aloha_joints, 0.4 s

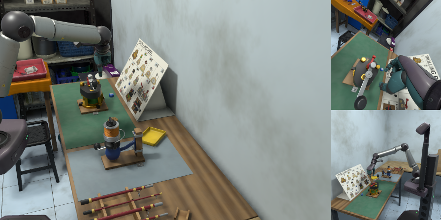R joints -20 28 24 80 26 57 -72, 420 407 196, 0 2 -100, -18 98 2, 22, tips 15 21 124, 15 73 126, 6 44 74, -10 41 66, -21 39 59. Torso joints 575. Base. Camera 639 -1053 794, 5 88 -48, 100 -5 3
[-0.353, 0.488, 0.415, 1.400, 0.454, 0.987, -1.256, 0.23, 0.015, 0.021, 0.124, 0.015, 0.073, 0.126, 0.006, 0.044, 0.074, -0.010, 0.041, 0.066, -0.021, 0.039, 0.059, 0.575, 0.000, 0.000, 0.000]

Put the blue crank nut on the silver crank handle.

[-0.630, 0.725, 0.268, 1.241, 0.366, 0.718, -0.957, 0.23, 0.015, 0.021, 0.124, 0.015, 0.072, 0.126, 0.006, 0.044, 0.074, -0.010, 0.041, 0.066, -0.021, 0.039, 0.059, 0.575, 0.000, 0.000, 0.000]
